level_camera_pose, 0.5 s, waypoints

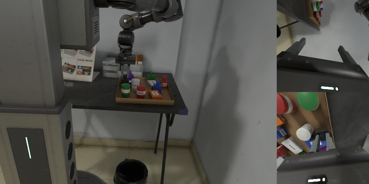R -54 383 1087, 0 100 0, -100 0 2, 20. L -263 368 748, 94 9 33, 19 -94 -29, 110. Base. Camera 1193, 2 41 91, 100 -6 0
R487596522500600500400500502020 L434592437594509533519406471110 B500500500

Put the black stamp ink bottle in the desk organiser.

R485573534500600500402500478018
